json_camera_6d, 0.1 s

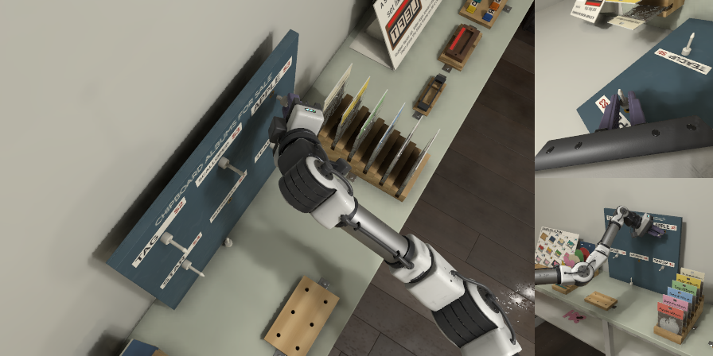R 43 -131 885, -7 -63 78, -31 75 58, 16. Base. Camera 1162, 0 -37 -93
{"arm": {"position": [0.043, -0.131, 0.885], "rotation": [0.948, 0.203, 0.247, -0.312, 0.751, 0.581], "gripper": 0.016}, "base": [0.000, 0.000, 0.000]}

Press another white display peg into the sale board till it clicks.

{"arm": {"position": [0.035, -0.134, 0.886], "rotation": [0.946, 0.201, 0.254, -0.316, 0.752, 0.579], "gripper": 0.000}, "base": [0.000, 0.000, 0.000]}
